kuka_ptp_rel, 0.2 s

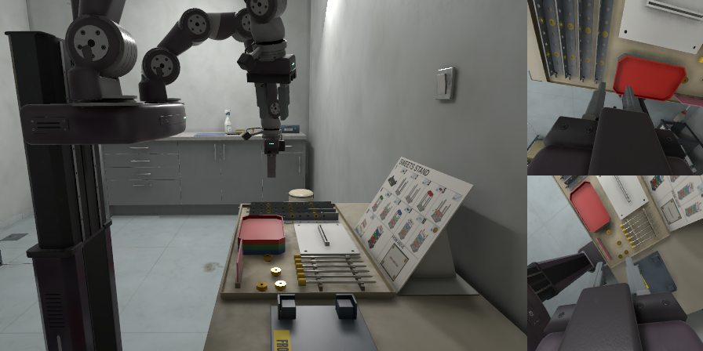R joints -3 9 18 117 33 35 -92, 392 -100 424, 7 32 -94, 93 -37 -6, 38. L joints 21 42 30 97 2 11 -23, 393 313 205, 0 -1 -100, 0 -100 1, 34. Torso joints 930. Base. Camera 371 -900 444, 0 98 -20, 100 0 -1

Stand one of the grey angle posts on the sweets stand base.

R: PTP_REL {A1 -1.73, A2 0.56, A3 0.44, A4 -2.57, A5 2.49, A6 1.68, A7 -8.32}
L: PTP_REL {A1 4.08, A2 2.47, A3 -0.32, A4 -2.68, A5 0.54, A6 -0.12, A7 -4.64}
